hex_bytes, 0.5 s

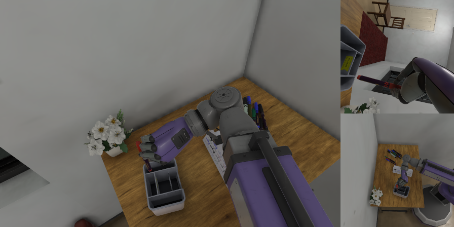R -99 426 255, -80 53 29, -42 -15 -89, 0, tips 12 37 123, 16 58 122, 7 33 75, -8 30 67, -18 31 61. Camera 638, -6 75 66, 100 8 0

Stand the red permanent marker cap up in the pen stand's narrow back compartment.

84A8258257508277BDFFC80B7F080480283380A8008028187FC7FF81D800800812
